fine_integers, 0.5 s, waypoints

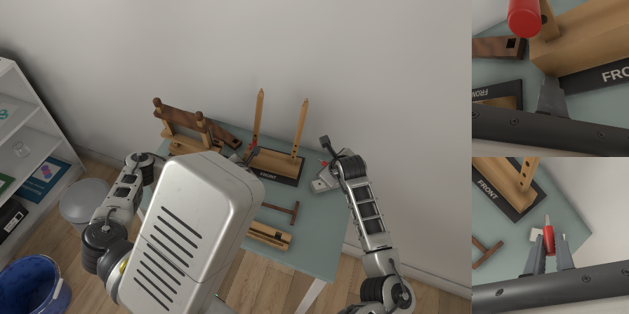R 631 -53 172, 49 34 -81, 87 -25 42, 15. L 567 222 25, 61 35 -71, -8 -87 -49, 0. Base. Camera 3 -173 1006, 47 36 -80, 59 -81 -1
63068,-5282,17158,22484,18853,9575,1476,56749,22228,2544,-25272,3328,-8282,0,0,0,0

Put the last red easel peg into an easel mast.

62079,-3251,16686,26626,15078,10828,44,57023,22381,1883,-25377,3242,-8216,0,0,2,1
